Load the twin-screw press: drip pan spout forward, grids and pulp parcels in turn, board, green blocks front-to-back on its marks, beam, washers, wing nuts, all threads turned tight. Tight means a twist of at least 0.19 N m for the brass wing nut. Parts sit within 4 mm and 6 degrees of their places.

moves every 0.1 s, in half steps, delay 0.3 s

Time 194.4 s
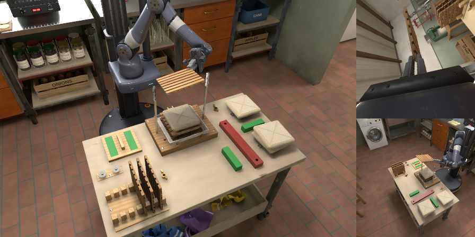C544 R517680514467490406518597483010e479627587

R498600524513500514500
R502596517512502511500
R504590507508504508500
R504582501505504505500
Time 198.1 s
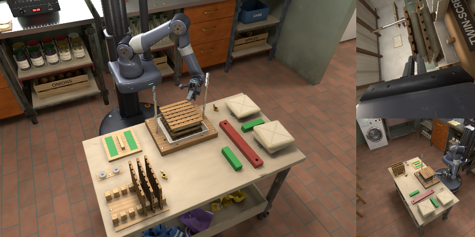C544 R517732521472497404500600497010e504655584

hold
hold
hold
R503500511
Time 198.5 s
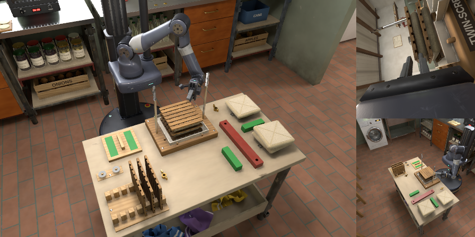C544 R517732521472497404500600497019e504655584

R506502524
R508500531
R509498529
R504498518
hold
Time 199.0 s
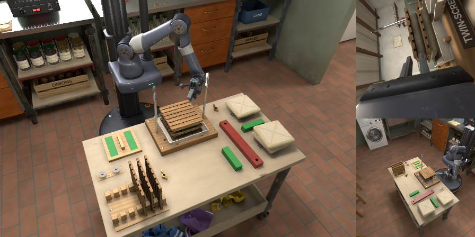C544 R519733525472497404500600497020e505655587

R498500499
hold
hold
hold
R505496505500498500520
